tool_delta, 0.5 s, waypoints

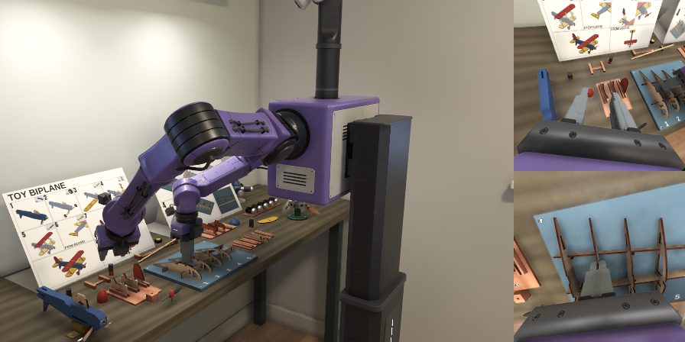R -209 588 1348, -1 100 0, 56 0 83, 2. L -365 471 1115, -36 71 61, 86 -1 51, 40. Base. Camera 628, 0 22 97, 100 -1 0

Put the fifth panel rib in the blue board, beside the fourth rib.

R500500500500499501518 L500500500
